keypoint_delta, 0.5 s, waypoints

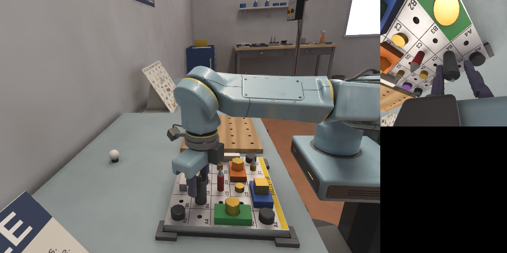R 14 302 419, 0 100 0, -56 0 -83, 36. Base. Camera 359, -2 38 92, 100 5 0

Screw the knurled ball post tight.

R500500505493501502508500493 B500500500
